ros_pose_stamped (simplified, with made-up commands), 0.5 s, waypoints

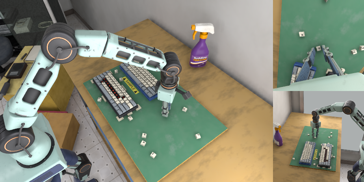R 580 -144 1011, 0 1 -100, -84 -55 -1, 30. Base. Camera 243 -511 1754, 30 56 -77, 83 -55 -8
pose: {position: {x: 0.5796, y: -0.1443, z: 1.0107}, orientation: {x: -0.880, y: 0.474, z: 0.002, w: 0.005}}
gripper: {position: 0.0300}
base: {forward: 0.0000, left: 0.0000, turn_left: 0.000}

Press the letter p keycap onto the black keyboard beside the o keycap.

pose: {position: {x: 0.5792, y: -0.1442, z: 1.0077}, orientation: {x: -0.880, y: 0.474, z: -0.002, w: 0.001}}
base: {forward: -0.0001, left: 0.0000, turn_left: 0.000}
